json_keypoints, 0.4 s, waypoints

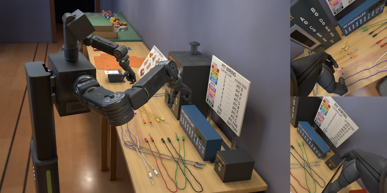R 433 -367 400, 0 0 -100, 100 0 0, 61, tips 13 -11 103, 13 89 104, 5 36 63, -8 33 56, -18 33 50. L 440 245 250, -32 -7 -94, -95 9 31, 18, tips 14 -18 90, 14 -60 91, 5 -36 62, -8 -33 56, -18 -33 50. Base. Camera -261 -1396 994, 41 81 -42, 90 -43 5
{"right": {"points": [433.7, -367.6, 519.6, 393.2, -367.4, 399.6, 473.8, -367.4, 399.5], "thumb": [12.7, -10.6, 103.2], "index": [12.8, 88.8, 103.9], "middle": [4.8, 36.3, 62.9], "ring": [-8.5, 33.4, 56.2], "little": [-17.7, 33.1, 50.4]}, "left": {"points": [478.4, 253.1, 363.1, 421.9, 246.1, 255.8, 457.9, 242.9, 243.8], "thumb": [14.0, -17.6, 90.3], "index": [14.2, -60.1, 91.4], "middle": [4.9, -36.5, 62.3], "ring": [-8.5, -33.4, 55.6], "little": [-17.7, -32.6, 50.1]}, "base": [0.0, 0.0, 0.000]}

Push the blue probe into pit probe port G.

{"right": {"points": [433.7, -367.7, 519.3, 393.1, -367.7, 399.4, 473.9, -367.7, 399.2], "thumb": [12.5, -10.3, 103.3], "index": [12.7, 88.9, 104.2], "middle": [4.8, 36.2, 62.8], "ring": [-8.5, 33.4, 56.0], "little": [-17.5, 33.2, 50.5]}, "left": {"points": [501.1, 330.2, 292.0, 447.8, 334.4, 183.2, 480.1, 327.9, 172.6], "thumb": [14.2, -19.4, 90.5], "index": [14.1, -56.0, 90.4], "middle": [4.9, -36.5, 62.2], "ring": [-8.6, -33.8, 55.6], "little": [-18.1, -32.9, 50.9]}}
